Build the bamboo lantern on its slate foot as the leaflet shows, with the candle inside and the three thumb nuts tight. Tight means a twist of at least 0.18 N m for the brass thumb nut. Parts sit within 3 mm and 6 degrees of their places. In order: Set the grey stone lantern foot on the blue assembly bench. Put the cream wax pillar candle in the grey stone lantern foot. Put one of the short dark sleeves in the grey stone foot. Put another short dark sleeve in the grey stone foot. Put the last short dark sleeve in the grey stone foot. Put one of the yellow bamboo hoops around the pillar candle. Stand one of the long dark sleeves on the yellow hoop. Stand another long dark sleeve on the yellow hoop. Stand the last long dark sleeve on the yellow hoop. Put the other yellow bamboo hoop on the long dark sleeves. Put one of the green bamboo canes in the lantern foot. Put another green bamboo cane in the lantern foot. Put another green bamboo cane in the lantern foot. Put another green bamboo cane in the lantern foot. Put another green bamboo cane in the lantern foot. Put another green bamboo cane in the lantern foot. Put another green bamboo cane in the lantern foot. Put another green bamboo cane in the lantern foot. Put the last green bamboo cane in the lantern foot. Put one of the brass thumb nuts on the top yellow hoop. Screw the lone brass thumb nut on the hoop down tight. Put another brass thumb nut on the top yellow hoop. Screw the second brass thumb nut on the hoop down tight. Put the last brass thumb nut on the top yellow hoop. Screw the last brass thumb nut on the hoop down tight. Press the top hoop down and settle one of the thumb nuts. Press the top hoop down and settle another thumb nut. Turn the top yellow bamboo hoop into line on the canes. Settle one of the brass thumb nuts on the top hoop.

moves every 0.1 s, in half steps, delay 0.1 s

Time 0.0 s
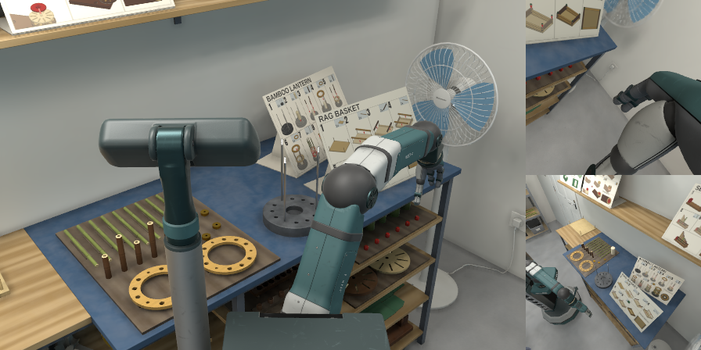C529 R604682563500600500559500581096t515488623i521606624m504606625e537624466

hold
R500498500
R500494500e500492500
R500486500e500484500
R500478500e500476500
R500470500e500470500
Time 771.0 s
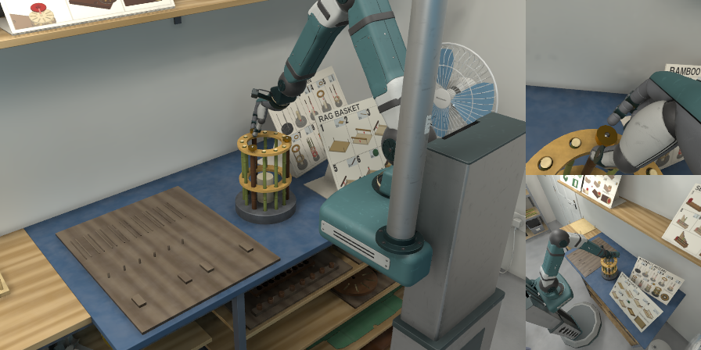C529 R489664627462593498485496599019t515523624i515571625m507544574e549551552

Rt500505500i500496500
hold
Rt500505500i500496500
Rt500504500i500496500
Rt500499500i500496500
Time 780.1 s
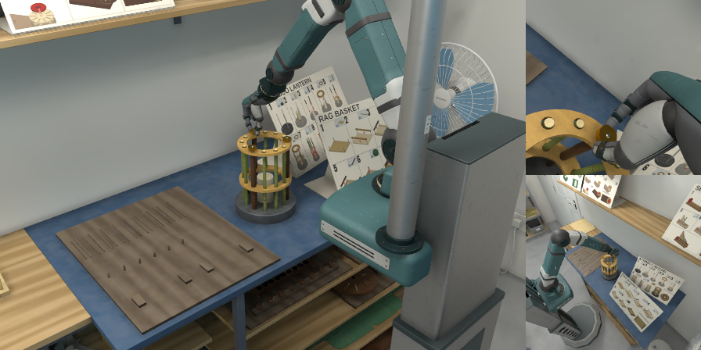C529 R488664626500600500442500581010t515529624i515564626m506544568e547552552

Rt500507498i501491498m500500497
Rt501509498i502490497m500500497
Ri502489497
Rm500501498
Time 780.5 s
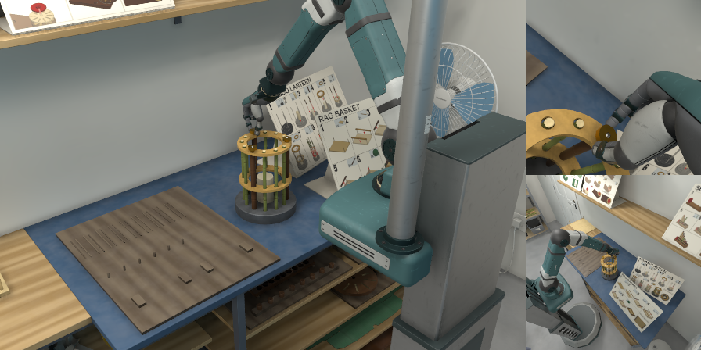C529 R488664626500600500442500581010t515529624i515564626m506544564e547552552

Rt500507499i501491498
Rt500507498
hold
Rm500500501
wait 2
Rt501511497i502489497
Rt500498500i500502500m500500502
Rt499495500i501505500
Rt494496500i505504500m500500503
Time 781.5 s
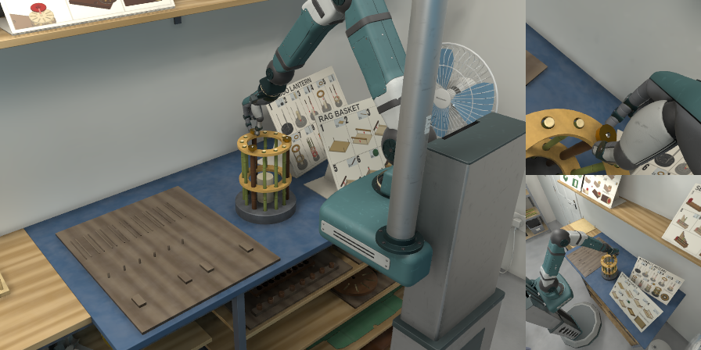C529 R489664626500600500442500581012t516528624i516566626m507545565e547552552

Rt488500500i511499500
Rt485505500i514495500m500500502
Rt488508500i511492500m500500502
Rt497510500i503491499
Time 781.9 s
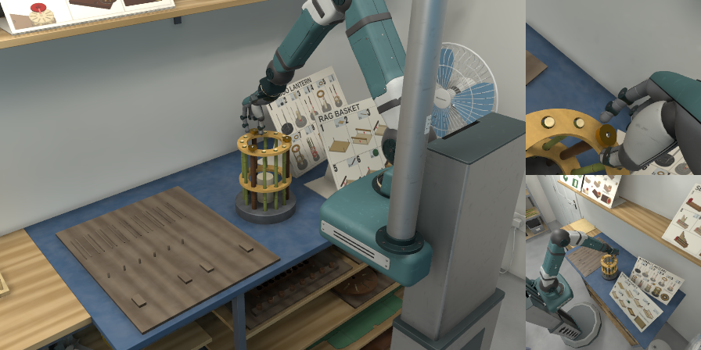C529 R489664626500600500442500581012t502528624i528565626m506545567e547552552

Rt507514499i496487497
Rt513516498i492484495m500500501
Rt514510499i493489497
Ri494489496
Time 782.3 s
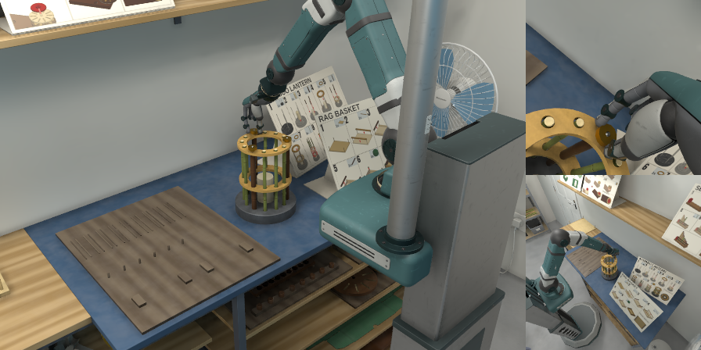C529 R489664626500600500442500581001t502535624i528557625m506545569e547552552

Rt513510498i494489496
Rt514511497
Rt515512497i494489495
Rt516512496m500500501
R502500502t516513496i494488495
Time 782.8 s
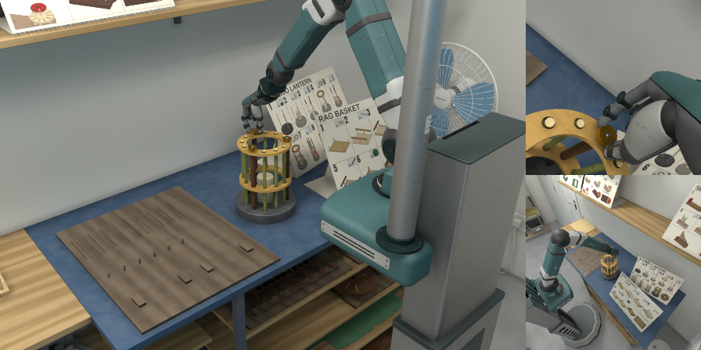C529 R488664626500600500442500581003t502533624i525559626m506545569e547552552

Rt517514496i495488495
hold
Rt501498500i497505501
Rt497494500i499508501
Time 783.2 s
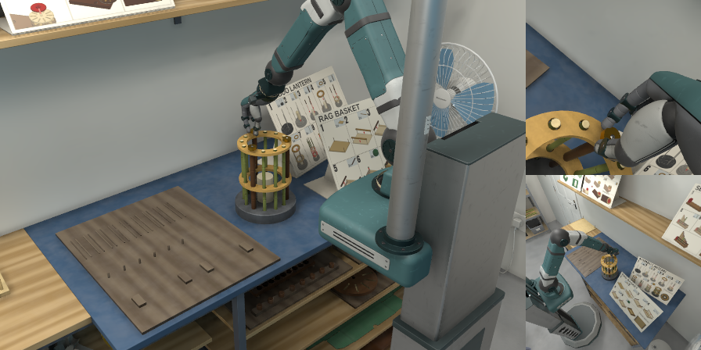C529 R488664625500600500441500581005t515532624i520560625m506545570e546552552

R508500504t494490500i500509500
R506500504t493494500i503505500
Rt491499500i507500500
R500500500t488504500i511496500
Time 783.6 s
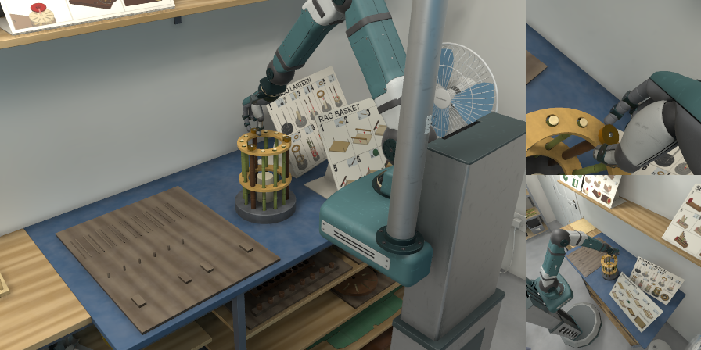C529 R489664626500600500442500581016t512525624i519568626m506545570e547552552

Rt489507500i511493500
R500500500t495508500i505492500
Rt504512499i497489498
Rt511516498i492485495
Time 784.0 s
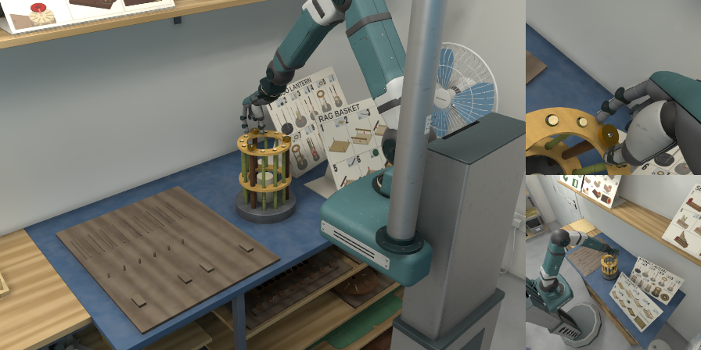C529 R489664626500600500442500581008t499531624i532562626m506545570e547552552

Rt513516497i492484494
Rt514510499i495491497
hold
Ri495492497
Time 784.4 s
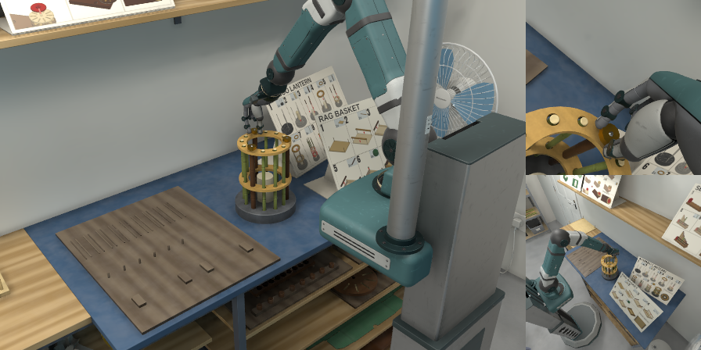C529 R489664626500600500442500581001t504534625i527555625m506545570e547552552

Rt509511497
hold
Rt509512497
Rt509512497i496492496
hold
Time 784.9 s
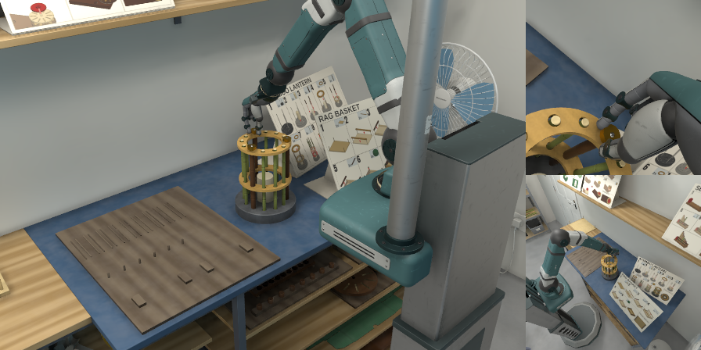C529 R488664626500600500442500581003t508532625i526556625m506545570e547552552

hold
Rt500510497i499495498
R504498506t492500499i502504501
Rt489495499i505509501
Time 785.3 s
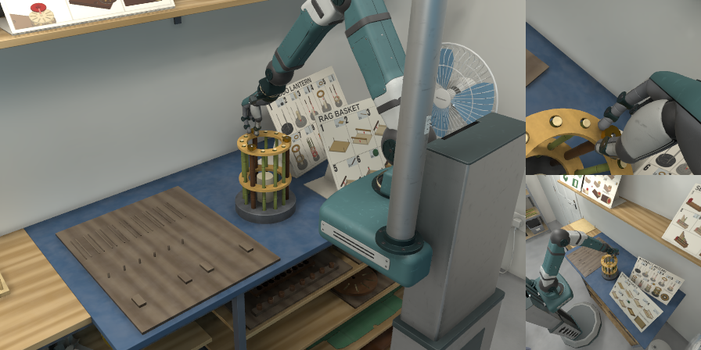C529 R488664625500600500442500581002t513533625i524556625m506545570e546552552

Rt491494499i502509501
Rt499494499i497509501
R500500500t507495500i491506501
Rt511496500i489504500
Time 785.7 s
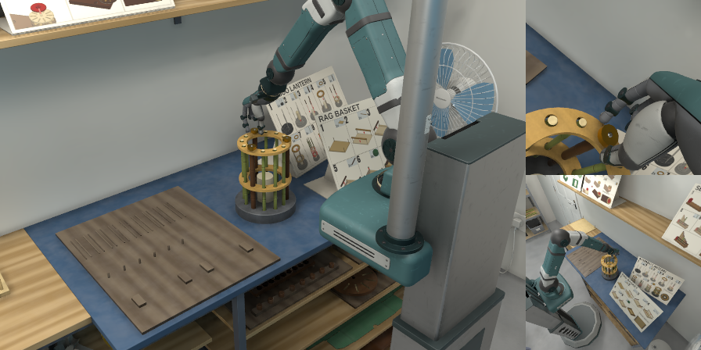C529 R489664626500600500442500581014t505527624i525567626m506545570e547552552

Rt499500500i501499500
Rt501500500i498500499m500499503
Rt503500500i497501499m500499504
Rt506499500m500499504
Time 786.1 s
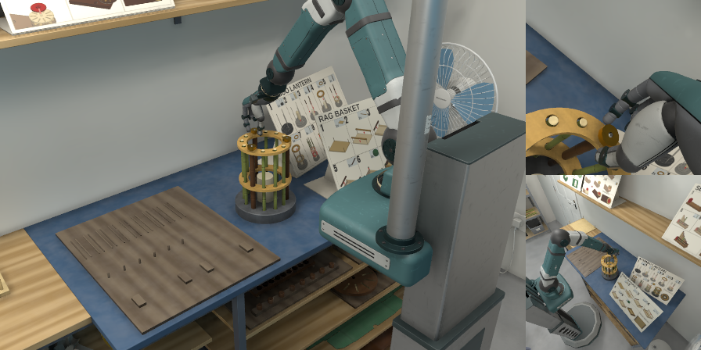C529 R489664626500600500442500581016t510525624i520568626m506544571e547552552

R500492500502498500500t504501500i497499500
R500480500502496498500
R500476500504492496500
R500478500508484492500
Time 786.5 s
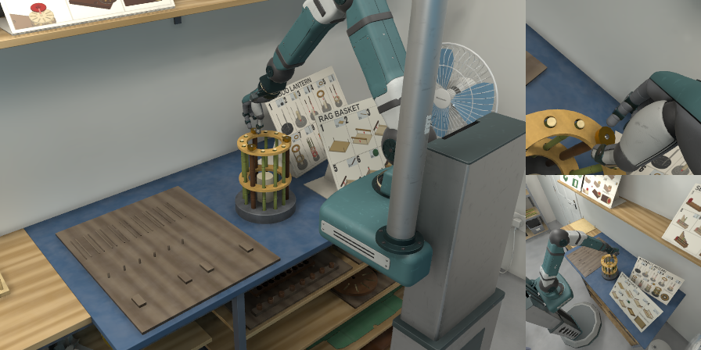C529 R489662626501600501440500580015t515525624i515568626m506544574e547552551

R500484500509478488500
R500486500509478488500
R500488500510482490500
R500490500508486494500
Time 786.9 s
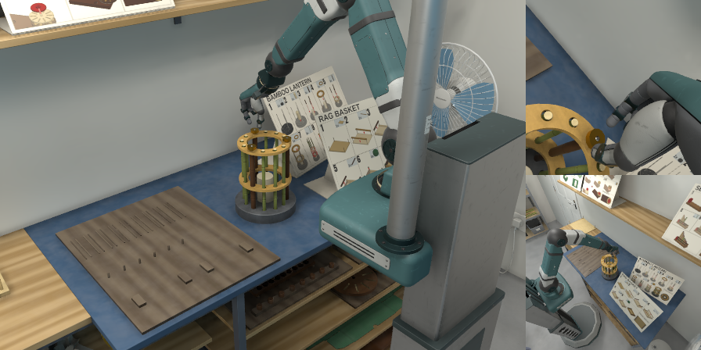C529 R489658627508599509429500570015t515526624i515568626m506544574e548550549

R500494500504492496500
hold
hold
hold
Rt500496501i500506501m499500504
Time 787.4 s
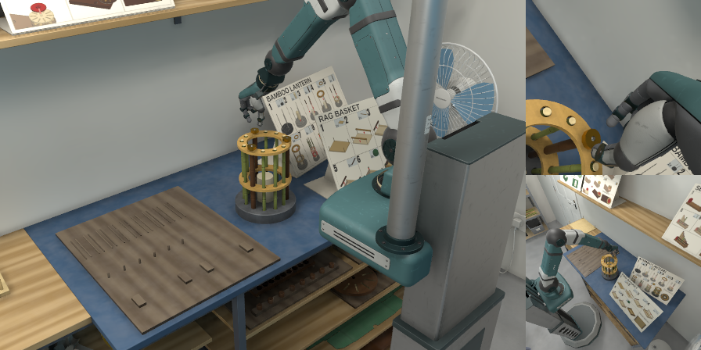C529 R489657627510599512426500567015t515526624i515568626m506544574e549550549

Rt500485502i500516502m499504521
Rt500472501i503528501m498525543
Rt500469498i506530498m499549545
Rt500476496i506522496m500557528
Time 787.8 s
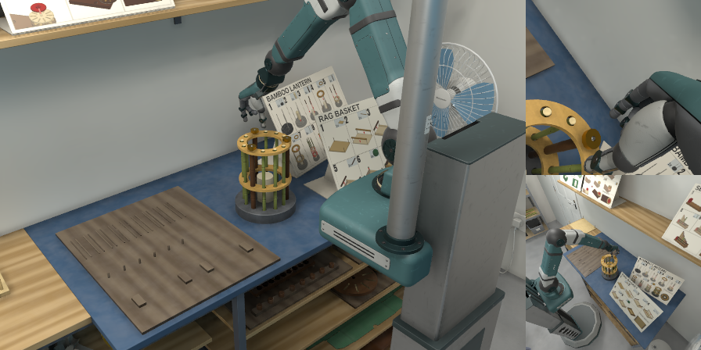C529 R489657627510599512426500567051t515506627i517590628m504555608e549550549

Ri506511497m502537508
Rm502520500
hold
hold
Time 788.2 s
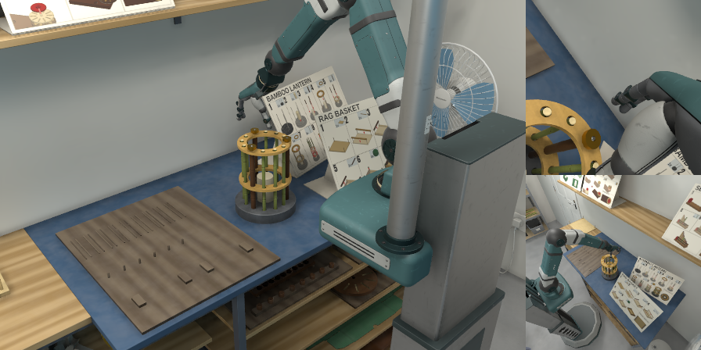C529 R489657627510599512426500567096t515489623i523604625m506604625e549550549

hold
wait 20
R500504500t500515502i500492501m500492500
R502506498t500519502i500488501m500488500
Rm500488500
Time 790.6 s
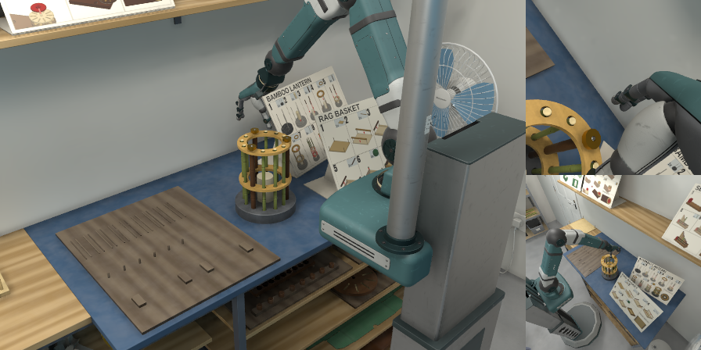C529 R489657627510599512426500567096t515491623i524602625m506605625e548550549

Rt500512500m500488500
Rt500512500i500494499m500488500
Rt500513500i500491499m500488500
Rt500512500i500490500m500488500
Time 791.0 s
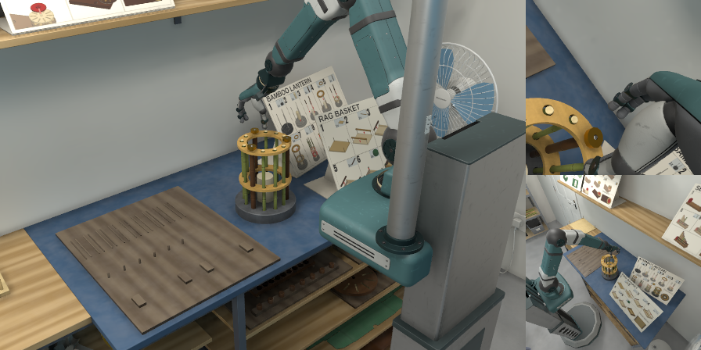C529 R489658626510599512426500567064t515510624i523591626m506588625e548550549

Rt500509500i500489500m500488500
Rt500502500i500488500m500489500
Rt500502500i500489500m500495500
Ri500494500m500497500
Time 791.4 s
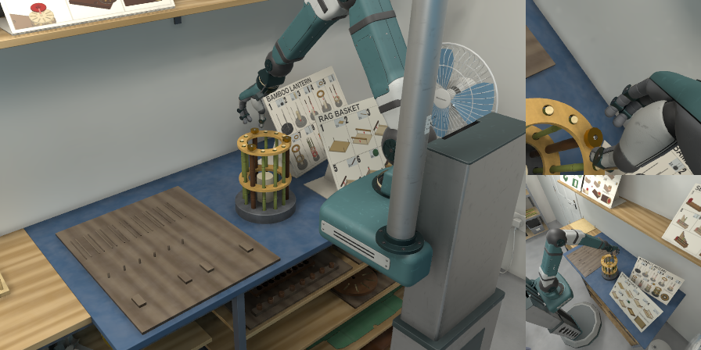C529 R489658626510599512426500567038t515522625i523577626m506574625e548550549

R500502500t501503499i500499499m500498499
R496510504t500501500i500499500m500499500
R490520506500498500500
R488524509
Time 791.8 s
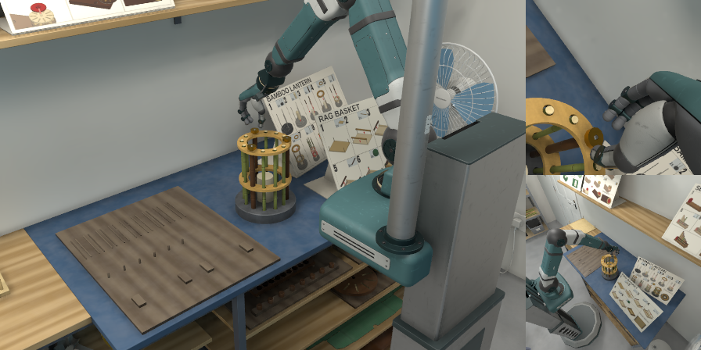C529 R489659627510599511426500567032t515524624i523571625m506570625e548550549

R490524506
R494518504
R498516500
R498514502
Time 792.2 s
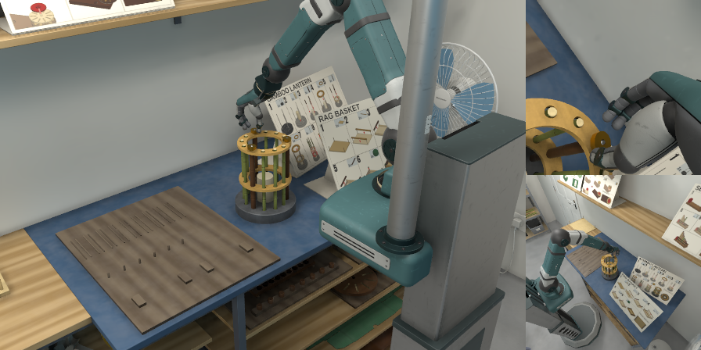C529 R487663628510599512425500566034t514521625i523570626m506571625e546553552

R498506502t501504500
Rt502504499
Ri500496500m500496500
Rt501503500i500494500m500495500
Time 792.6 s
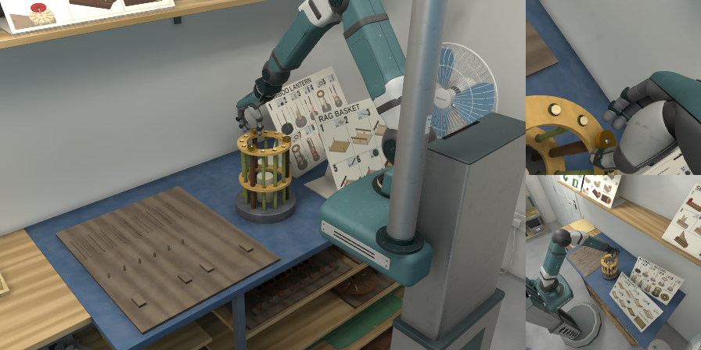C529 R487665628510599512425500566035t514520625i523570626m506571625e545553553

Rt501502500i500494500m500495500
Rt501502500i500494500m500495500
Ri500494500m500495500
Ri500494500m500495500
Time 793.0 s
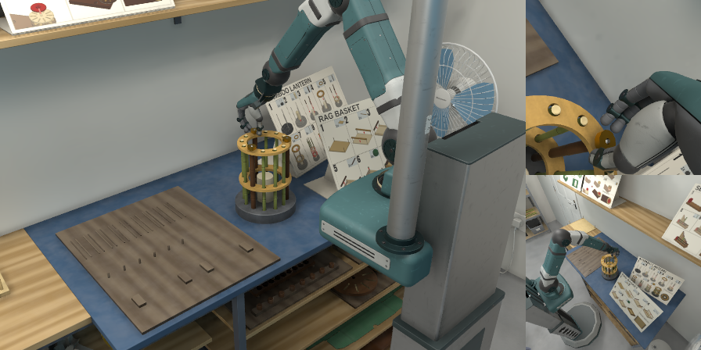C529 R487665628510599512425500566029t515520625i523564626m506565625e545553553

Ri500494500m500495500
Ri500494500m500495500
Ri500499500m500495500
Ri500500499m500494500
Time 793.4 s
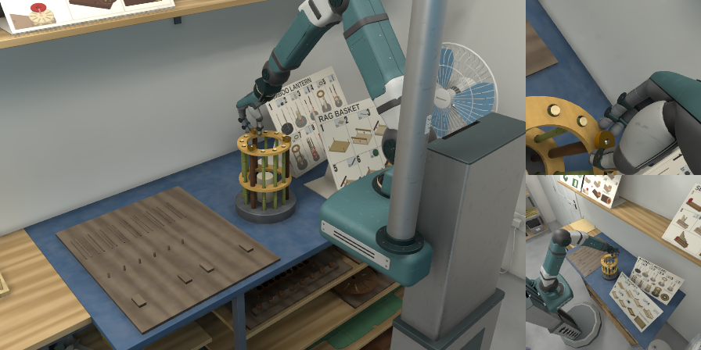C529 R487665628510599512425500566024t515519625i524558626m506559626e545553553

Ri500501499m500494500
Rt501506499i500497499m500499499
Rt501511498i499494499m500498498
Rt501515497i499493498m500496496
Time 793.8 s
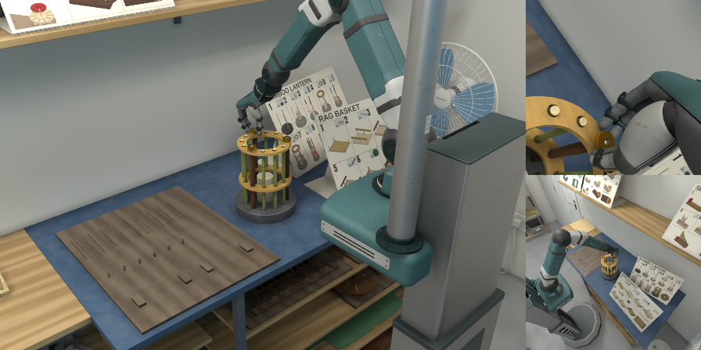C529 R487665628510599512425500566022t515519625i524557625m506555626e545553553

Rt501517497i499493498m499494497
Rt502516497
hold
Rm500495498
hold
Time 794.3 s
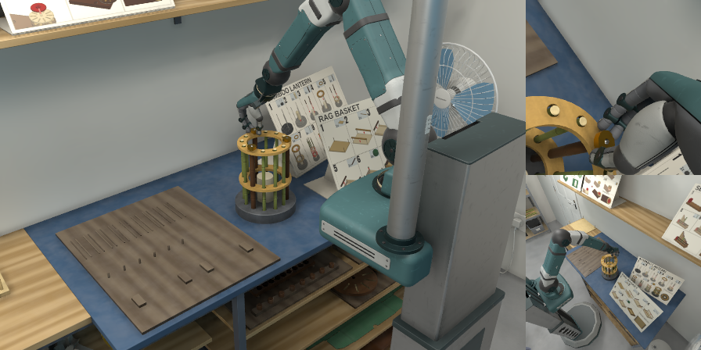C529 R487664628510599512425500566020t514520625i524556626m506555625e545553553

Rt501514498i499494498m500496498
Rt500506499i499497499m500498499
R500500498t500499500i500501500m500501500
R502500498t500497500i500503500m499503500
R504500496t500495500i500505500m499504500
R504498496t501494500i501514500m500515500
R504498496t501499500i501516499m500516499
R504498498t501505500i500512499m501511499
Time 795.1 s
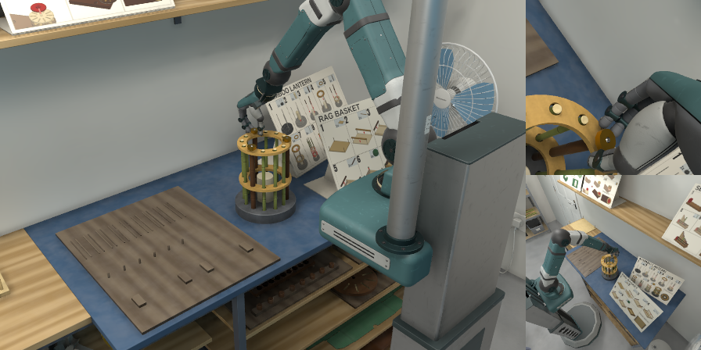C529 R488664627510599512425500566031t514516625i524562626m505561626e545553552

R504498498t500508500i499503500m501502500
R504500496i499498500
R504500496
R502502498
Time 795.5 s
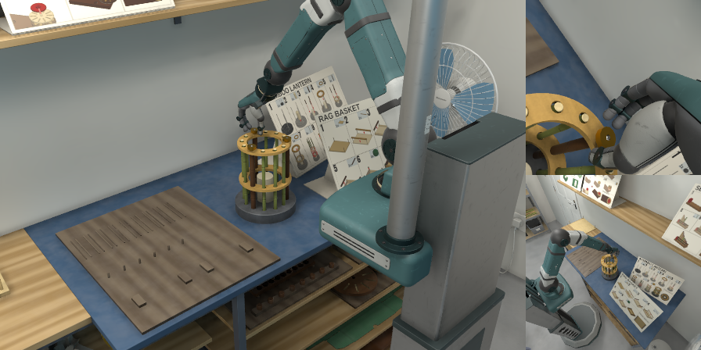C529 R488664627510599512425500566035t515521625i524572625m506571625e546552552

hold
hold
Rt500504500i500498501m500496500
Rt500506500i500496501m500495500
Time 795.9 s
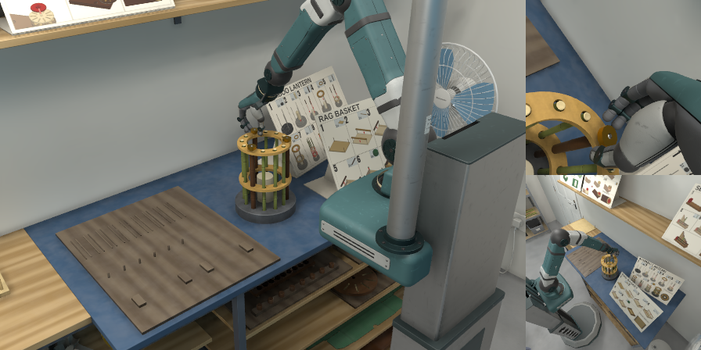C529 R488664626510599512425500566033t515523625i524571625m507570625e546552552

Ri500495500m500495500
Rt500506500i500493500m500495500
Rt500506500i500493500m500495500
Rt500500499i500494500m500499500
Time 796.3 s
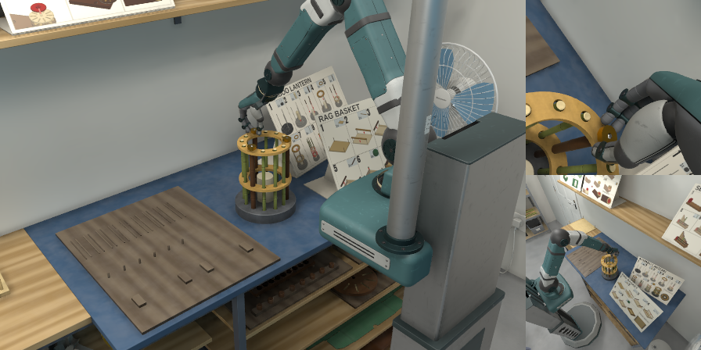C529 R488664626510599512425500566022t515528625i524565626m507565626e546552552

Rt500505498i500497499m500498499
Rt501510497i499496498m500496498
R502502498t501514496i499494497m499494497
hold
Ri499492498
Rt500512497m500494498
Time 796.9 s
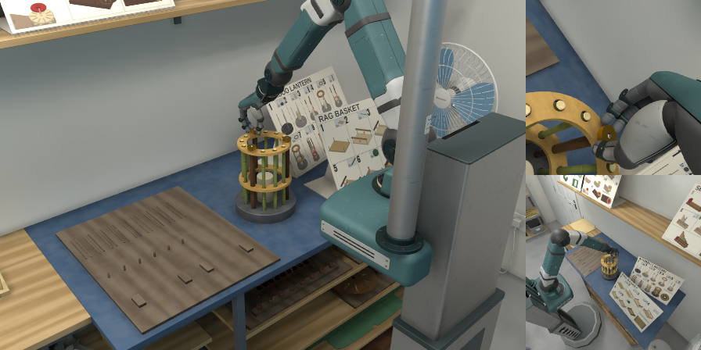C529 R489664626510599512425500567019t517530624i524565626m506563625e546552552

hold
Rt500513496i499490497
Rt501524491i498485495m500488495
Rt503536484i497479492m499482492
Rt503537483
Ri497478492
Rt502535484m500482492
Ri497478491
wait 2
R500500500496504502500
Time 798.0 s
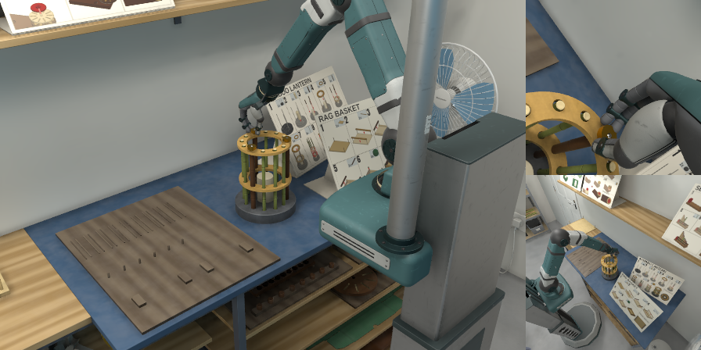C529 R489664627510599512426499567018t518531624i523565626m508563625e546552552

R500500502492510504500
R500500502490516508500t500535483
R500500502490518510500
R500500502490520510500
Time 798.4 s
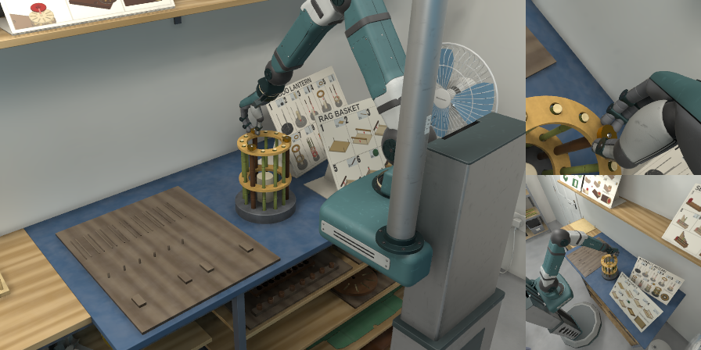C529 R489664627507599507431500572018t517531624i523564626m508563625e546552552

R500500502490520510500i498481492m497482491
R500500502491520512500
R502502502491522512500t504536483i498487495
R504502504493522512500
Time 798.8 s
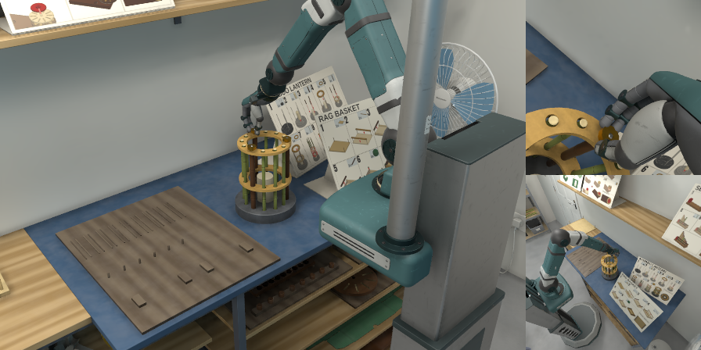C529 R488664626499600500442500582015t513531624i524558624m506564625e546553552

R504502504493520512500i497490496m499480490
R504502504493520512500
R504502504493522514500
R506502506493522514500
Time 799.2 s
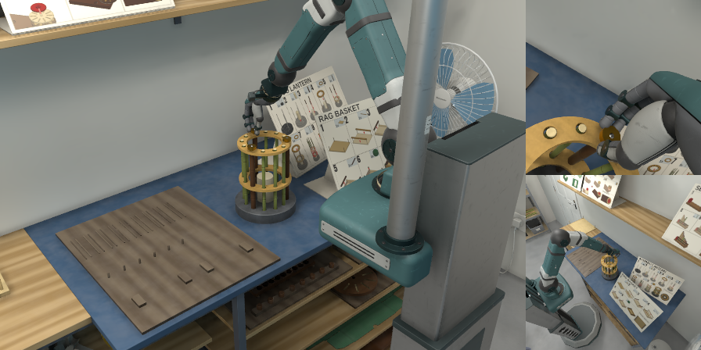C529 R488664626490599495455500589015t511531624i523558624m506565625e547552552

R506502504495518512500t510535484i498489496
R504502504496512508500
hold
hold
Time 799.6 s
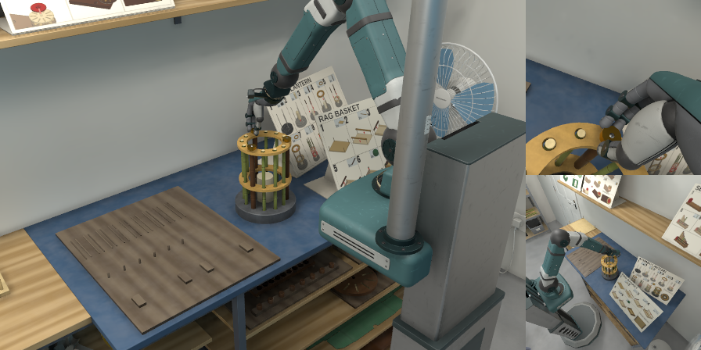C529 R488664627481598493466500594015t511532624i523559624m506565625e547552552

R500500502500500500500
Rt510536483
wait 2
R500500500500500500500
hold
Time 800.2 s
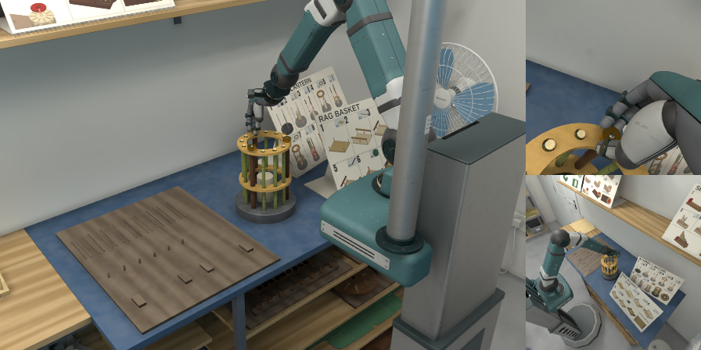C529 R488664626480598494466499594015t513532624i523558624m505565625e547552552

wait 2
Rt508534485
Rt504517494i499495498m500490496
Rt500499500i500501500m500500501
Rt500498500i500502500m500502500
Rt500496500i500504500m500504500
Rt501492500i500508500m500507499
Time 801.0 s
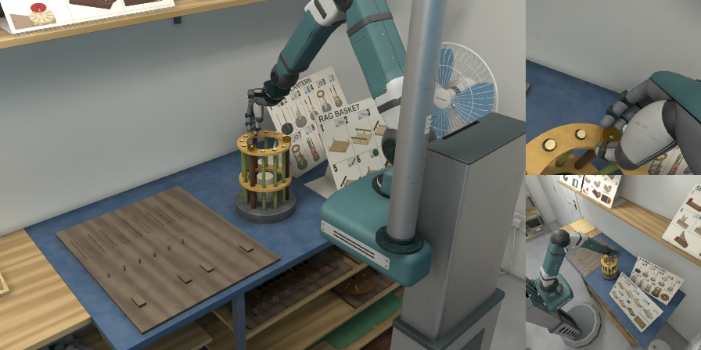C529 R488664626480598494466499594019t513529624i523560624m505567625e547552552

Rt502492500i500510501m500507500
Rt501496500i501507501m501502500
Rm501498500
Rt501501500
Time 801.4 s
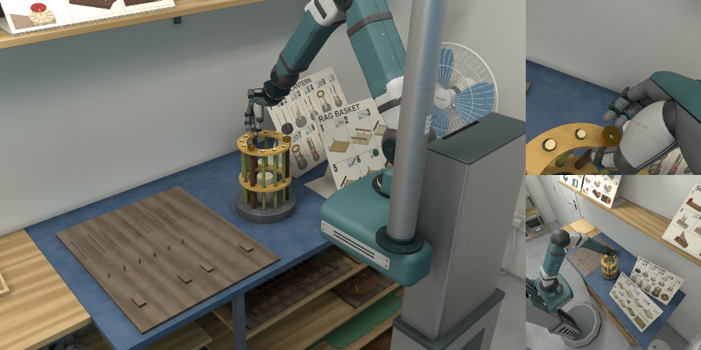C529 R488664626480598493466500594034t514522624i523570625m506573625e547552552

hold
hold
R502500502500496498500
R504500504502492494500
R502498502504488490500
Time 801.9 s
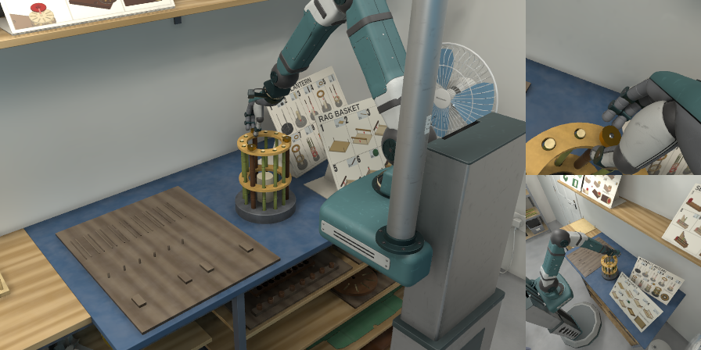C529 R488664627482598494465500594032t515523624i524570625m506570625e547552552

R502498500505482488500
R500496500507478486500
R500496500509474484500
R498498498509472482500
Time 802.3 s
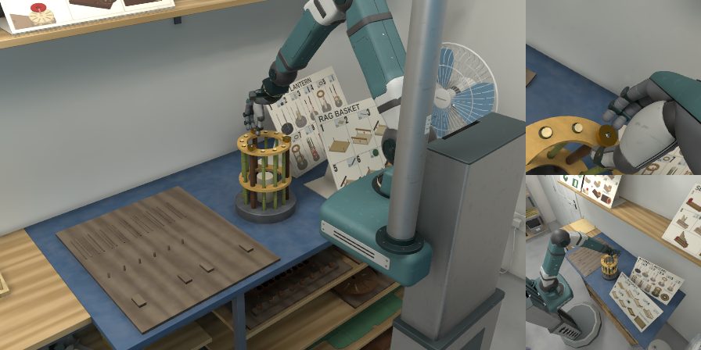C529 R489664627492600496452499588032t515523624i524570625m506570625e547552552

R496498496509472484500
R496500496511474485500
R498502496511474485500
R498504496511476487500
